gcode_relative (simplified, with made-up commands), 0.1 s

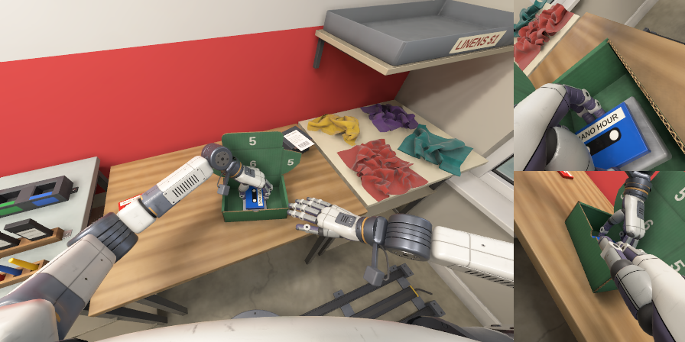R 342 -186 835, 13 15 -98, 64 74 20, 29, tips 56 104 74, 27 144 97, 4 153 102, -18 144 98, -40 123 85. L 514 -14 781, -1 0 -100, -3 100 0, 59, tips 14 -11 124, 24 -85 125, 6 -86 125, -10 -43 56, -22 -41 51. Base. Camera 127 -4 1379, 64 -3 -76, -5 -100 0

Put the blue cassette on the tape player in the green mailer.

T1 G91 G1 X0.0 Y0.0 Z0.0 A0.0 B0.0 C0.0 S29.6
T2 G91 G1 X0.0 Y0.0 Z0.0 A0.0 B0.0 C0.0 S63.7
T2 M100 (thumb) 0.1 2.1 0.0
T2 M100 (index) 0.0 -2.4 0.1
T2 M100 (middle) 0.0 -2.0 0.0
